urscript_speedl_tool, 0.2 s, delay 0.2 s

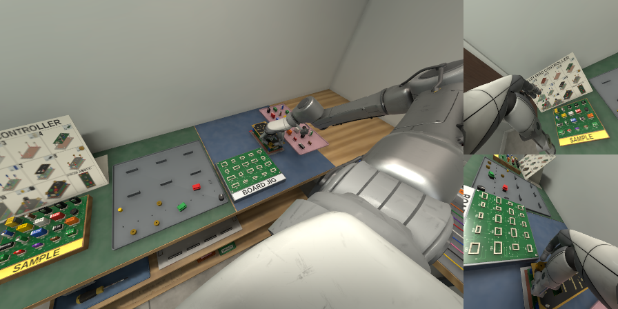R 188 576 575, 0 100 1, -97 0 25, 14, tips 16 29 122, 18 72 124, 7 47 80, -11 44 71. L -600 219 109, 0 100 0, 63 0 -77, 104, tips 9 10 133, 25 -112 135, 6 -113 135, -11 -113 131. Base. Head -39 48. Camera 636, 0 75 66, 100 0 0

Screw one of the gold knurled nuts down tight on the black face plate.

speedl(in_tool([0.000, 0.003, 0.003, -0.02, 0.00, -2.05]), a=5) # right
rq_move(220) # right
set_thumb([0.000, 0.000, 0.000]) # right
set_index([0.000, 0.000, 0.000]) # right
set_middle([0.000, 0.000, 0.000]) # right
set_ring([0.000, 0.000, 0.000]) # right
speedl(in_tool([0.002, -0.001, 0.000, 0.00, 0.00, 0.00]), a=5) # left
rq_move(0) # left
set_thumb([0.000, 0.000, 0.000]) # left
set_index([0.000, 0.000, 0.000]) # left
set_middle([0.000, 0.000, 0.000]) # left
set_ring([0.000, 0.000, 0.000]) # left
set_base([0.000, 0.000, 0.00])
set_head([0.00, 0.00])
